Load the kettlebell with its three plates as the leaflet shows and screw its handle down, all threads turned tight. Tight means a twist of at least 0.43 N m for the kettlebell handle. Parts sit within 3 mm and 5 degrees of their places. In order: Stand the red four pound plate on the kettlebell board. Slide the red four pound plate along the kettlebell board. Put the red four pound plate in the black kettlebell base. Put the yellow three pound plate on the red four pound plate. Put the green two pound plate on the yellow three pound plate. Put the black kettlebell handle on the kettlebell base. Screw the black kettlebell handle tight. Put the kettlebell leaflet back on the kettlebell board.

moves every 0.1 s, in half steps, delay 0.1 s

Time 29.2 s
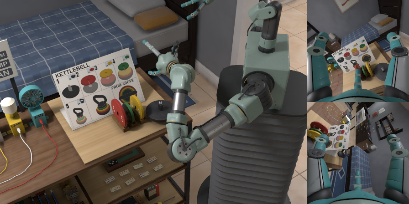C540 R531706676404526487477458588142t500418647i571541647m429541647e639706730 L496727601461519590591496540142t500582647i571459647m429459647e517759495

B506533463
B504525472
B503517482
B501508491
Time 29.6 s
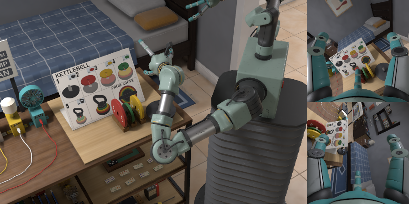C540 R534706672404526497486458590142t500418647i571541647m429541647e648706714 L492727601470519593595496531142t500582647i571459647m429459647e501759493

hold
hold
hold
hold
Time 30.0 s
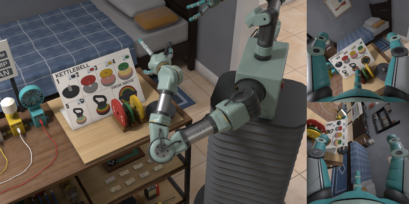C540 R535707673403526498487458590142t500418647i571541647m429541647e650706711 L492727602471519594595496530142t500582647i571459647m429459647e498759493

hold
hold
Rt500497498i503502498m497502498
Rt500488493i511506494m489506494
